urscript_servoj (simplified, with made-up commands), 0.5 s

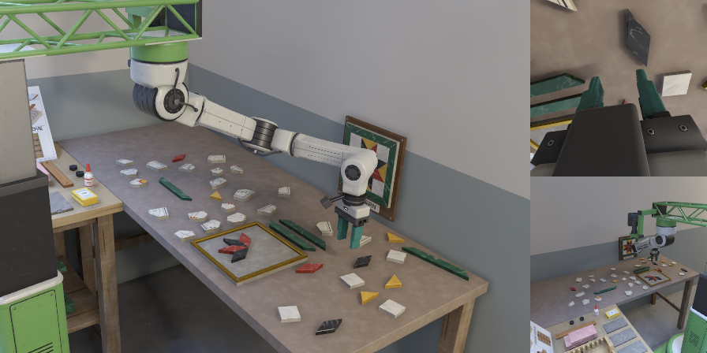R joints -2 63 83 76 -62 -90 -62, 730 -350 71, 0 0 -100, -19 -98 0, 47. Torso joints 500. Base. Camera -487 -1238 897, 64 66 -40, 73 -68 5
servoj([-0.0300, 1.0962, 1.4526, 1.3265, -1.0859, -1.5672, -1.0742])
rq_move(127)
set_torso([0.500])
set_base([0.000, 0.000, 0.0000])

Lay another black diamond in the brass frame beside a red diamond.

servoj([0.1506, 1.1131, 1.4019, 1.0120, -1.0906, -1.4661, -0.7791])
set_base([0.000, 0.000, 0.0001])
